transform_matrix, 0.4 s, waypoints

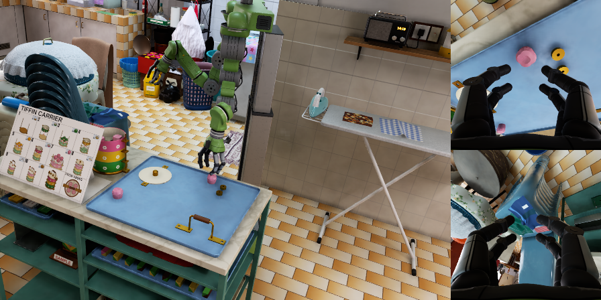R 517 -266 992, 51 -9 -85, -39 86 -33, 35, tips 18 -26 147, 18 25 146, -18 25 146, -18 -26 146. L 141 579 902, 9 8 -99, -66 75 0, 50, tips 18 33 147, 18 -33 147, -18 -33 146, -18 33 146. Base. Camera 189 2063 1761, -6 -89 -46, -99 1 11
right matrix: -0.763 -0.390 0.515 0.517 -0.500 0.861 -0.089 -0.266 -0.409 -0.326 -0.853 0.992; gripper: 0.035; thumb: 0.018 -0.026 0.147; index: 0.018 0.025 0.146; middle: -0.018 0.025 0.146; ring: -0.018 -0.026 0.146
left matrix: -0.743 -0.663 0.094 0.141 -0.658 0.749 0.082 0.579 -0.125 -0.001 -0.992 0.902; gripper: 0.050; thumb: 0.018 0.033 0.147; index: 0.018 -0.033 0.147; middle: -0.018 -0.033 0.146; ring: -0.018 0.033 0.146
base: 0.000 0.000 0.000

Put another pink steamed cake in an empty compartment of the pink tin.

right matrix: -0.763 -0.390 0.515 0.516 -0.500 0.861 -0.089 -0.266 -0.409 -0.325 -0.853 0.992; gripper: 0.036; index: 0.018 0.026 0.146; middle: -0.018 0.026 0.146
left matrix: -0.743 -0.663 0.094 0.142 -0.658 0.749 0.082 0.578 -0.125 -0.001 -0.992 0.862; thumb: 0.018 0.032 0.147; index: 0.018 -0.032 0.147; middle: -0.018 -0.032 0.146; ring: -0.018 0.032 0.146
